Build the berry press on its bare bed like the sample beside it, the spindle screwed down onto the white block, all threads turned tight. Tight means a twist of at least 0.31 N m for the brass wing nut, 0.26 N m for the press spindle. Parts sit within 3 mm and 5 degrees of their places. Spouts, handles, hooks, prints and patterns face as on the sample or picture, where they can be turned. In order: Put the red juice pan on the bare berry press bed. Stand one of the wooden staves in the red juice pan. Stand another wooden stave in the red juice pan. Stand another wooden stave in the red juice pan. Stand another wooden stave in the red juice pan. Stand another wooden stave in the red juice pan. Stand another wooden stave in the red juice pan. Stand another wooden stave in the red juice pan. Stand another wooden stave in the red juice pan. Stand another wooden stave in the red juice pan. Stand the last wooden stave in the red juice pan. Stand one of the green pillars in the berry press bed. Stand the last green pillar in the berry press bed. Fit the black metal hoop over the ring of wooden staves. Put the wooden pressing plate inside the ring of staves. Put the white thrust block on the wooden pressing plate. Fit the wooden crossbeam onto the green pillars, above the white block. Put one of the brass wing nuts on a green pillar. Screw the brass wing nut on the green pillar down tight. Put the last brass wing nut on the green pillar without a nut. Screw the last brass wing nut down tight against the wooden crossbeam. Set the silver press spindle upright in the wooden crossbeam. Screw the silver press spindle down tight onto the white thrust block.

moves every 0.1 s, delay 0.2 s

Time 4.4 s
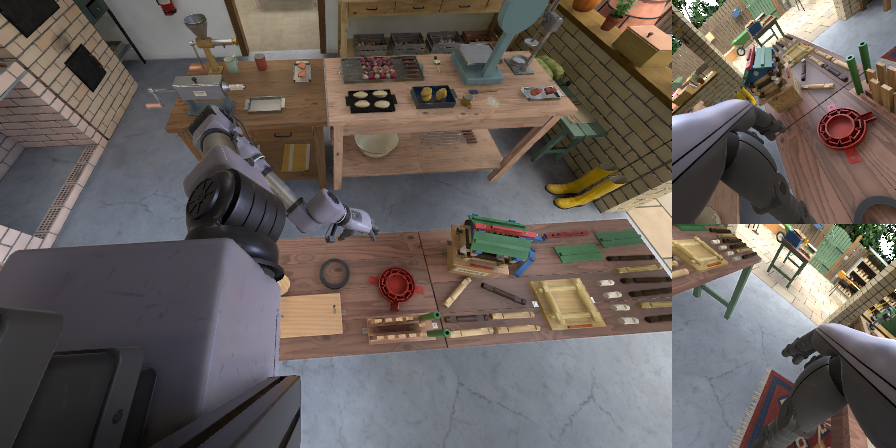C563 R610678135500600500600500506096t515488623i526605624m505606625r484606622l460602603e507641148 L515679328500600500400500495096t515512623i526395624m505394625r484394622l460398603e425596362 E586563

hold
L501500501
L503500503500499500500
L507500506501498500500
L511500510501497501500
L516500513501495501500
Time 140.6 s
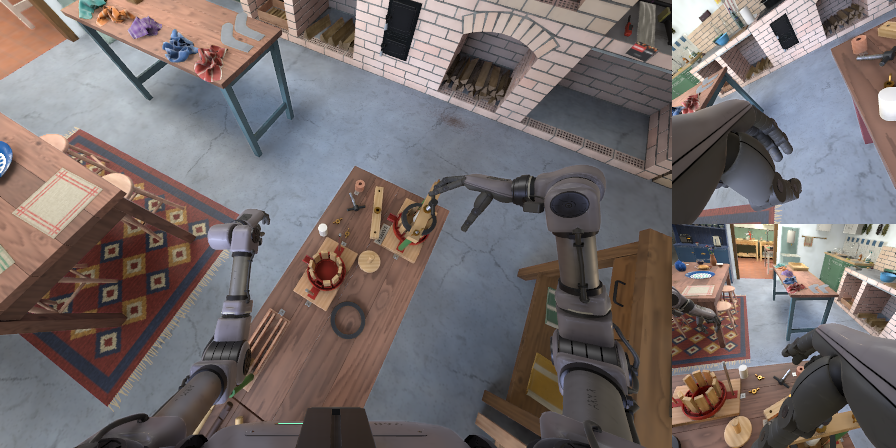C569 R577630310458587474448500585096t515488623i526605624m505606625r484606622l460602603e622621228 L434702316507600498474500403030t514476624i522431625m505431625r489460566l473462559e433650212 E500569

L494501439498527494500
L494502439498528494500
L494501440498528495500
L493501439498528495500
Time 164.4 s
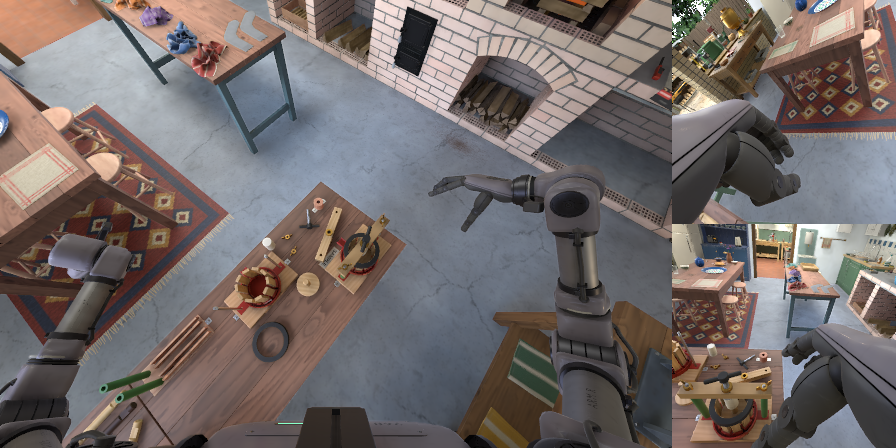C569 R567631316460587472443501582096t515488623i526605624m505606625r484606622l460602603e617621237 L325673275501600500600499506021t515471624i522436625m505435625r489460566l473462559e373614197 E500569

B502470576
B502470573
B502472568
B502474564
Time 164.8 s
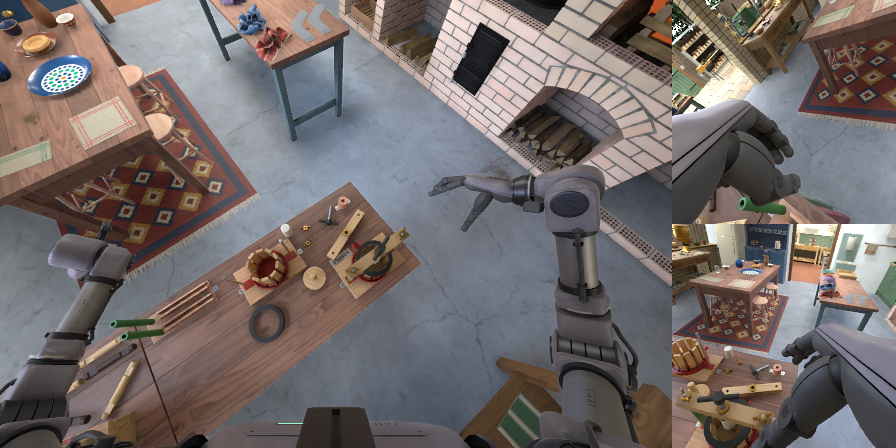C569 R571631312460587472444501583096t515488623i526605624m505606625r484606622l460602603e620622232 L328673272501600500600499505021t515471624i522436625m505435625r489460566l473462559e376614194 E500569

B501477558
B501479553
B501481546
B501484539
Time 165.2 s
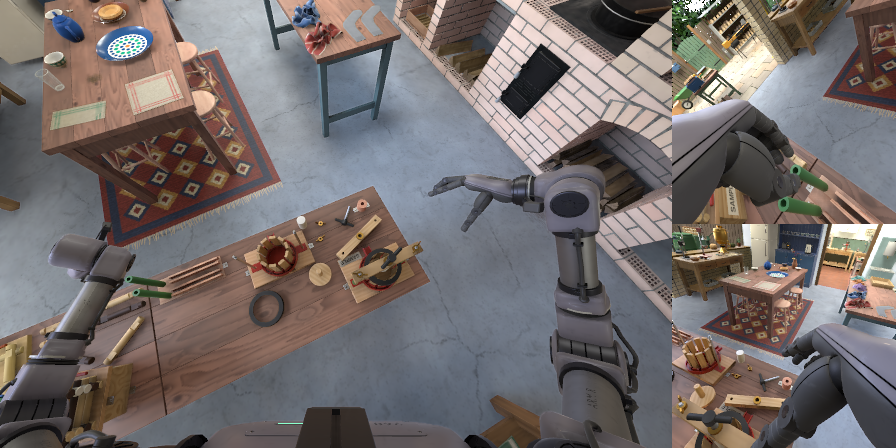C569 R570630314459587473445501584096t515488623i526605624m505606625r484606622l460602603e618620234 L328672279501600500600499504021t515471624i522436625m505435625r489460566l473462559e374613200 E500569

B500487532
B500490525
B500493517
B500496510
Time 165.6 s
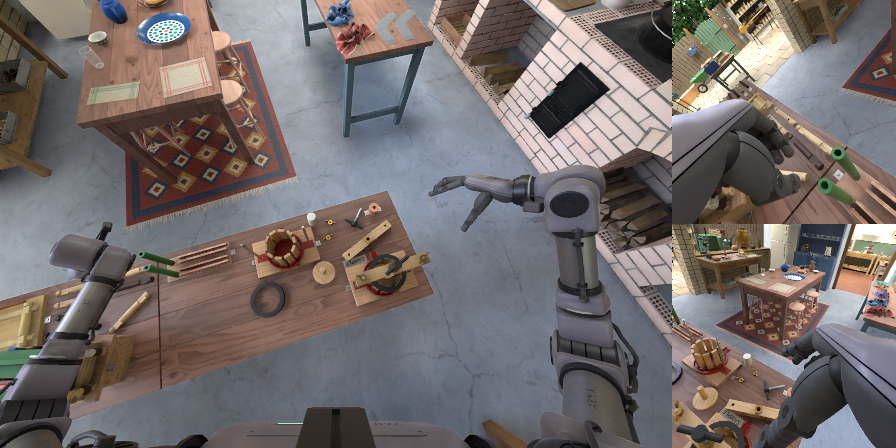C569 R572630312459587474447501585096t515488623i526605624m505606625r484606622l460602603e618620231 L328672283500600500600500502021t515471624i522436625m505435625r489460566l473462559e373613203 E500569

hold
hold
hold
hold
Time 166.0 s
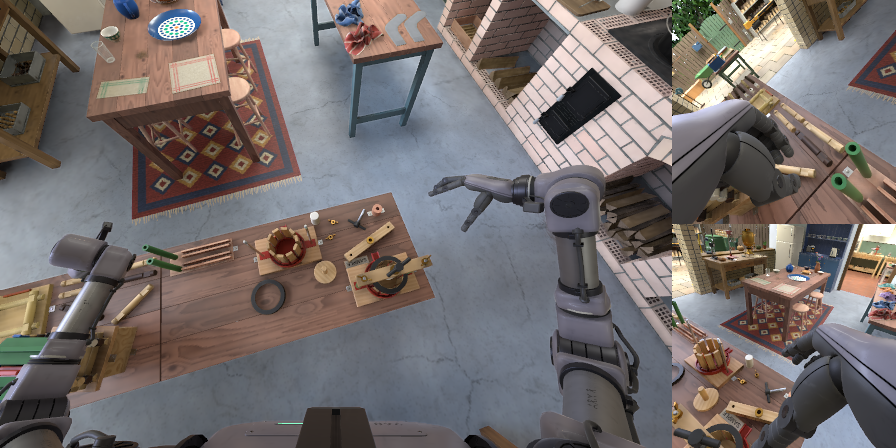C569 R573630311458587475449500586096t515488623i526605624m505606625r484606622l460602603e618620229 L329672286500600500600500500021t515471624i522436625m505435625r489460566l473462559e372613205 E500569

hold
L501508503500502500500t500504500i500496500m500497500
L502517507500505500500t500507500i501493500m500493500
L504527512500509500500t500510500i501490500m500490500
L503535514500513500500
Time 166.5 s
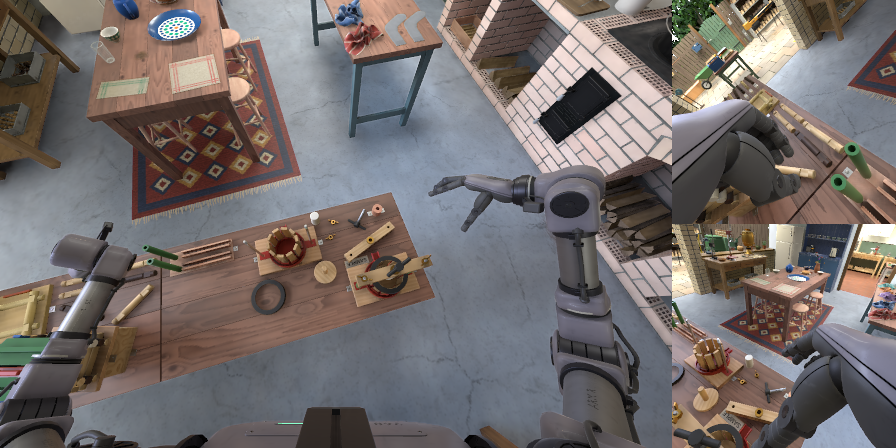C569 R573630311458587475449500586096t515488623i526605624m505606625r484606622l460602603e618620229 L329674287501600500600500498024t515473624i522434625m505434625r489460566l473462559e375617206 E500569

L504539513501514500500
L503536510501512501500
L502527506500507501500
L501519503500504501500
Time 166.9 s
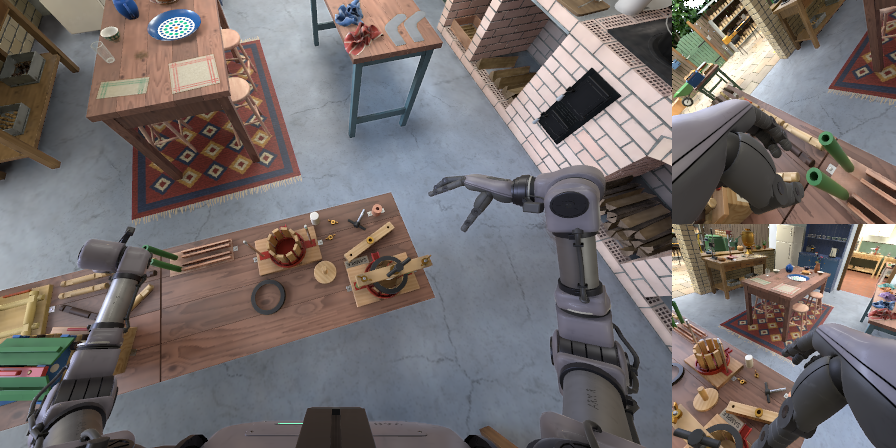C569 R573630311458587475449500586096t515488623i526605624m505606625r484606622l460602603e618620229 L330689292501600500598499480041t515481624i523425625m505425625r489460566l473462559e385628211 E500569

L500509500
hold
hold
hold
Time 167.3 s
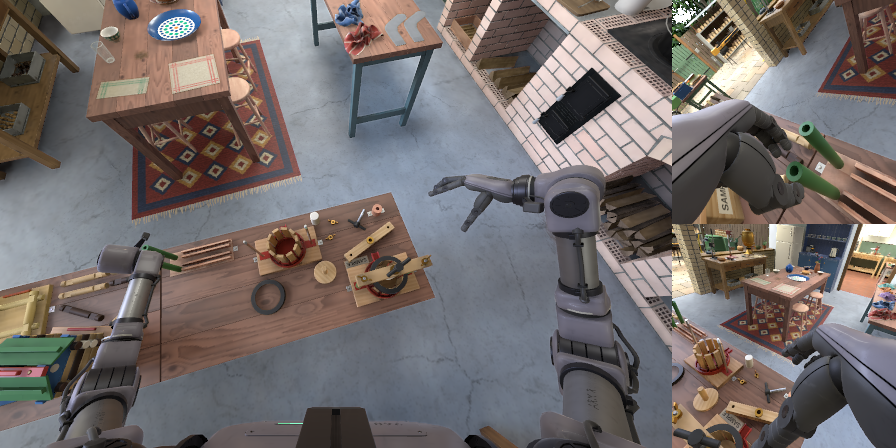C569 R573630311458587475449500586096t515488623i526605624m505606625r484606622l460602603e618620229 L331696293500600500597500474041t515481624i523425625m505425625r489460566l473462559e388631213 E500569

L499504500t500498500i500501500m500502500
L499509500501499500500t500494500i500505500m500505500
L500512500m500505500
L500512500500500500500i500504500m500505500
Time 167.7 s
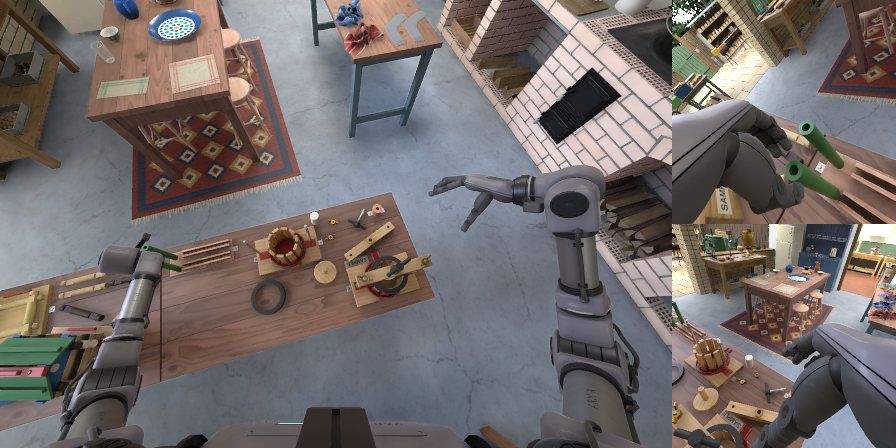C569 R573630311458587475449500586096t515488623i526605624m505606625r484606622l460602603e618620229 L330698293500600500597500475038t515479624i523426625m505427625r489460566l473462559e388631213 E500569

L500512500t500496500i500504500m500505500
L500511500i500504500m500505500
L500508500t500497500i500504500m500505500
L500505500t500496500i500505500m500505500
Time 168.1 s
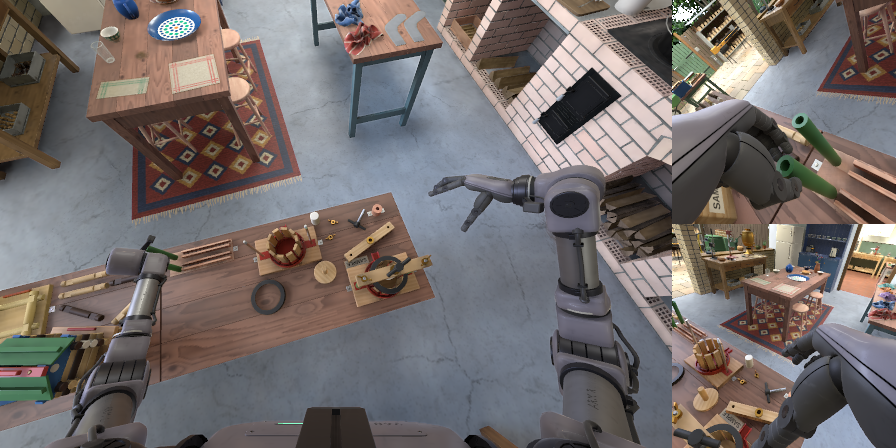C569 R573630311458587475449500586096t515488623i526605624m505606625r484606622l460602603e618620229 L330703293500600500597500475026t515474624i522432625m505433625r489460566l473462559e391633216 E500569

Lt500496500i500504500m500505500
Lt500496500i500505500m500506500
L500500500t500501500i500501500m500506500
Lt501485496i499507498m500506497r500500499l500500499
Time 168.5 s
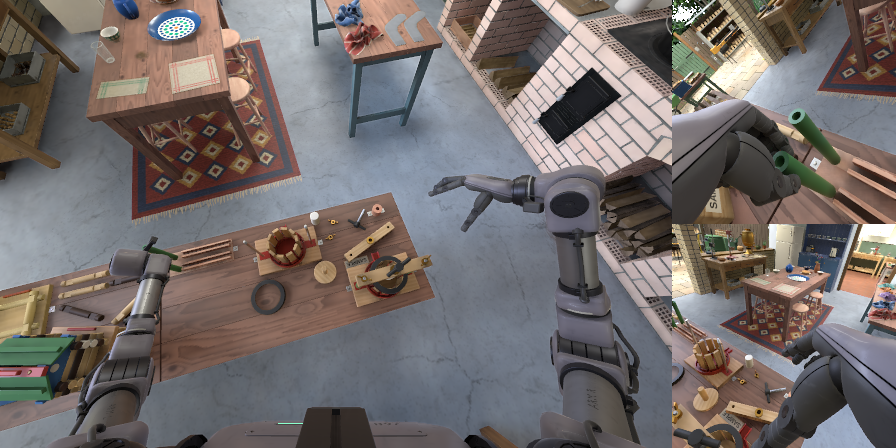C569 R573630311458587475449500586096t515488623i526605624m505606625r484606622l460602603e618620229 L330704293500600500597500475019t515471625i522437625m505439626r489460566l473462559e392634216 E500569

L500499500t503469488i499513495m500512493r500500497l500500497
L500491500t504466486i499514494m500513492
L500481501500501500500t503472488i499514495m500513493r500500497
L503472502500505500500t503471488i499516494m500515492r500500497l500500498
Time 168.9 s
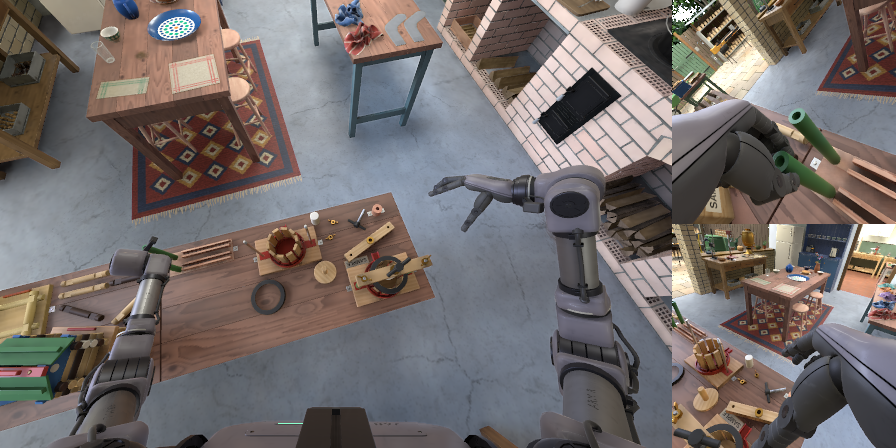C569 R573630311458587475449500586096t515488623i526605624m505606625r484606622l460602603e618620229 L331703293500600500597500475015t515468624i522437625m505440625r489460564l473462557e391633216 E500569

L509467503500511500500t504470487i499518494m500517492l500500498
L521467508500518500500t504466484i498520492m500519490r500500497l500500498
L533469513500524500500t505462481i498522491m500520489r500500497l500499498
L541471516500528499500l500499498
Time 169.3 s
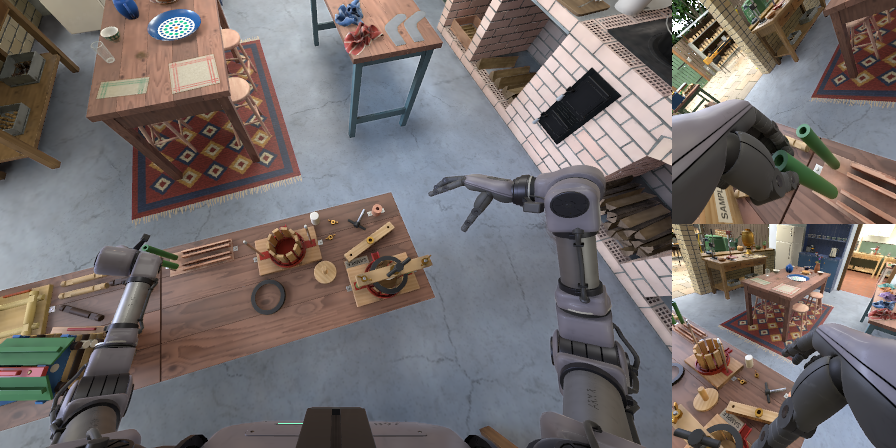C569 R573630311458587475449500586096t515488623i526605624m505606625r484606622l460602603e618620229 L335690295499600501592501460014t515468624i522438625m505440625r489460561l473462555e384627207 E500569

L543471516500529499500r500499498l500499498
L544470517500530499500r500499498l500499498
L546470517500531499500
L545470515500530499500
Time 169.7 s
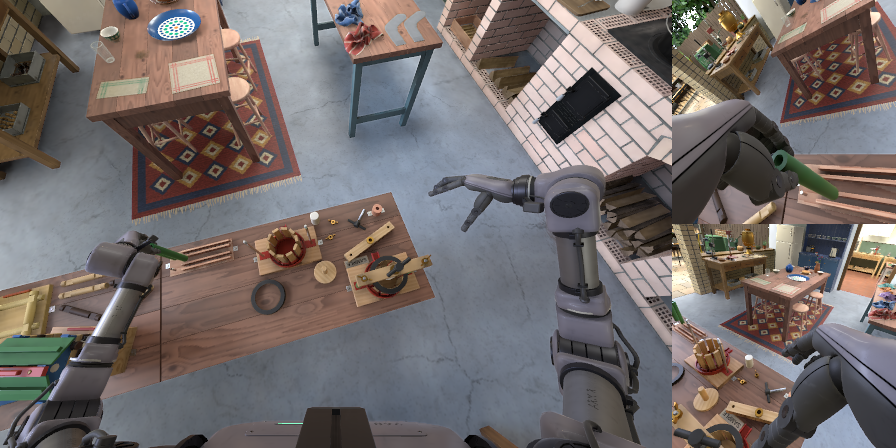C569 R573630311458587475449500586096t515488623i526605624m505606625r484606622l460602603e618620229 L354677302500600500567500425014t514468624i522438625m505440626r488459557l472461552e377620201 E500569

L545469513500530500500t506463481r500499499l500499499
L545470510500530500500
L548469508500531499500
L548469505500531499500
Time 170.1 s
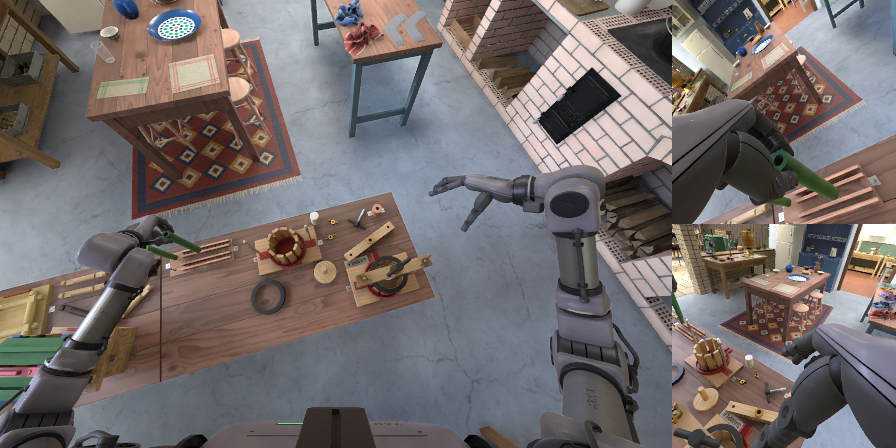C569 R573630311458587475449500586096t515488623i526605624m505606625r484606622l460602603e618620229 L373664307499600500528500404014t514468624i522438625m505440626r488458556l472460551e372613201 E500569

L547469503500530499500
L548469500500531499500
L547470499500531499500
L547470498500530499500
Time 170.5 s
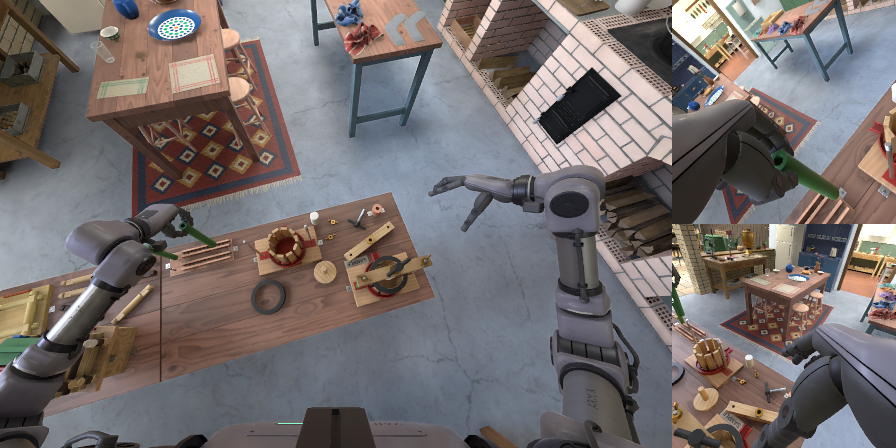C569 R573630311458587475449500586096t515488623i526605624m505606625r484606622l460602603e618620229 L394651308499600500482500402014t514467624i522438625m505440626r488458556l472460551e367605205 E500569

L546471498500528499500
L541474499500526499500
L533482499500521499500
L525495500500515499500
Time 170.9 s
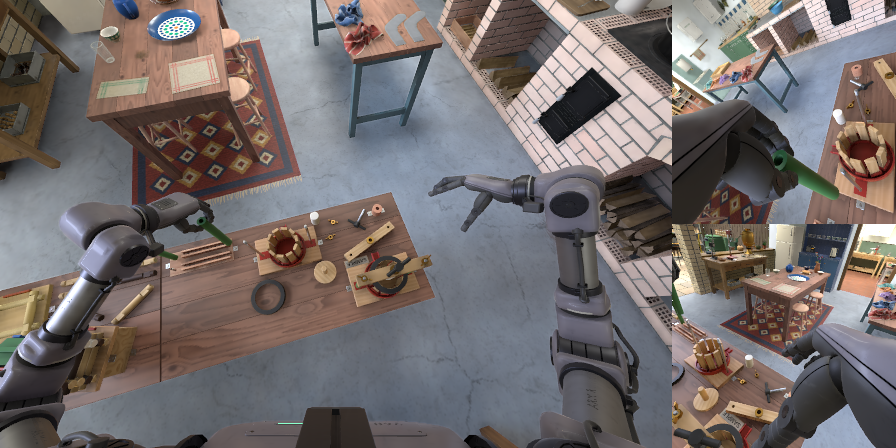C569 R573630311458587475449500586096t515488623i526605624m505606625r484606622l460602603e618620229 L413639306500600500444500417014t514467624i522438625m505440626r488458556l472460551e372613214 E500569

L516508500500510499500t507463481m500521488r500499500
L507514500500506500500
L501515500
L500510500
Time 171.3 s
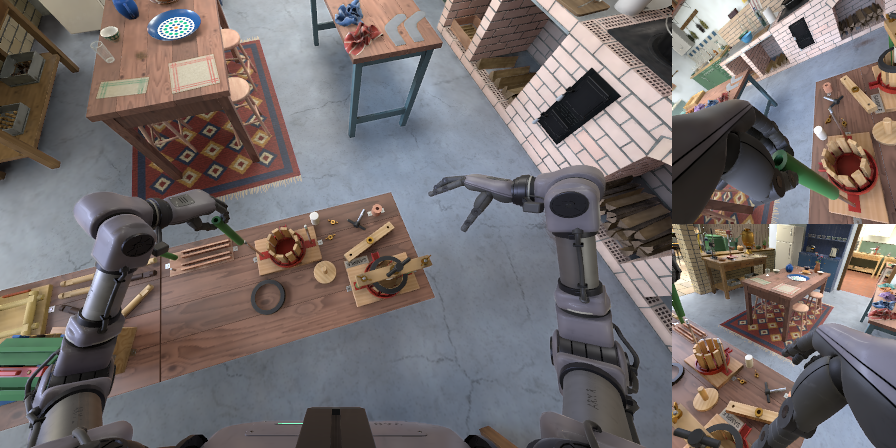C569 R573630311458587475449500586096t515488623i526605624m505606625r484606622l460602603e618620229 L421641306500600500430500428014t515468624i522437625m505440625r488457556l472460551e381624219 E500569

hold
hold
L500499501
hold
hold
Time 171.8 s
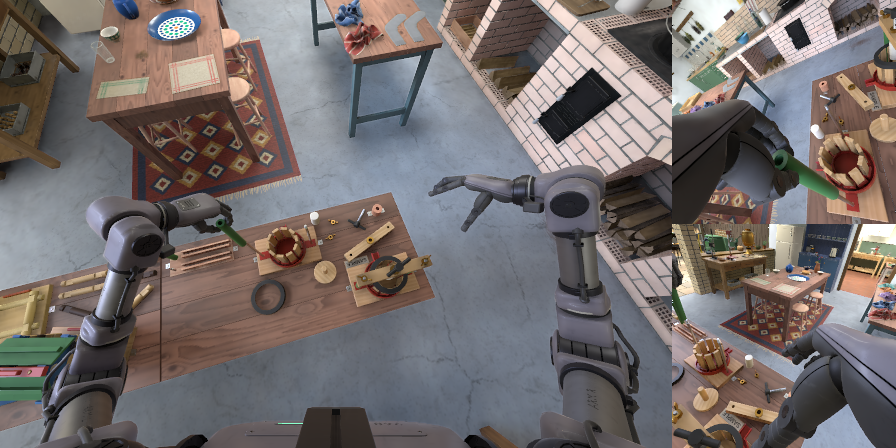C569 R573630311458587475449500586096t515488623i526605624m505606625r484606622l460602603e618620229 L421643306500600500430500428014t515468624i522437625m505440625r488457556l472460551e383626218 E500569

hold
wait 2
L499500500501498499500
L498501499504493499500
L498502499505493499500
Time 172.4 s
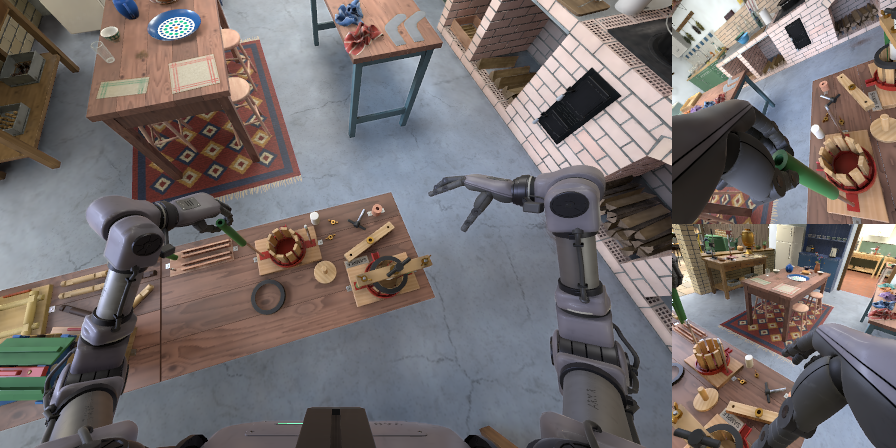C569 R573630311458587475449500586096t515488623i526605624m505606625r484606622l460602603e618620229 L421643306501600501431501427014t515468624i522437625m505440625r488457556l472460551e383625217 E500569

L499503499
L500504500501499500500
L500505500
L501506500
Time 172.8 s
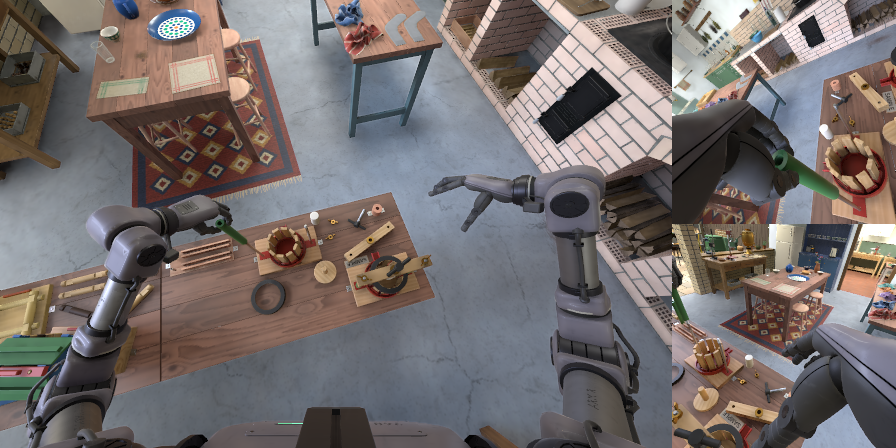C569 R573630312458587475449500586096t515488623i526605624m505606625r484606622l460602603e618620229 L420645306501600505436505423014t516468624i522437625m505440625r488457556l472460551e381624213 E500569

L500505500
L500504500
L499503500
hold
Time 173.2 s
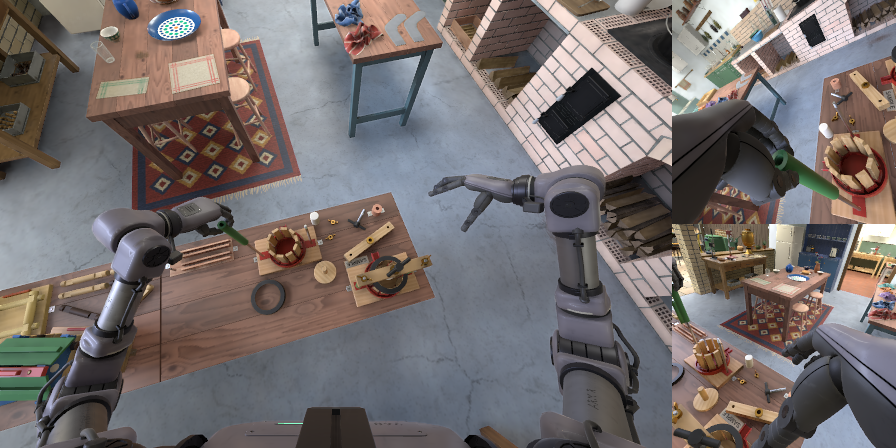C569 R573630311458587475449500586096t515488623i526605624m505606625r484606622l460602603e618620229 L420647306501600505436505423014t516468624i522437625m505440625r488457556l472460551e383626212 E500569

hold
L500500500
L500506500
L500515500
L501525500
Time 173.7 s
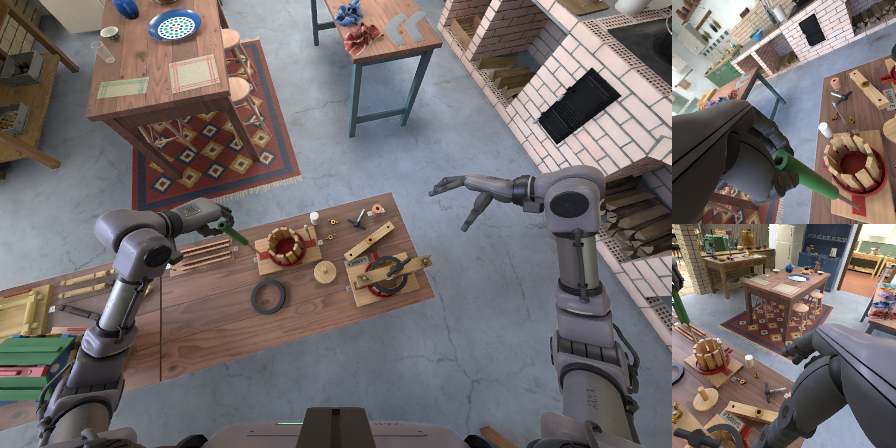C569 R573630311458587475449500586096t515488623i526605624m505606625r484606622l460602603e618620229 L420648306501600505436505423014t516468624i522437625m505440625r488457556l472460551e383627212 E500569

L501532500
L500540500
L500545500t505463482
L500547500
